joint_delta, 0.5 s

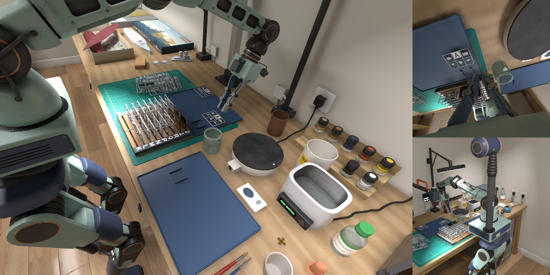R joints -7 70 -26 48 21 92 -12, 579 -41 904, -45 0 -89, -2 -100 1, 14. Torso joints 400. Base. Camera 161 -545 1338, 42 60 -68, 85 -52 6

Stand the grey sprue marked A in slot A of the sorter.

R485529511483509487526500 B500500500
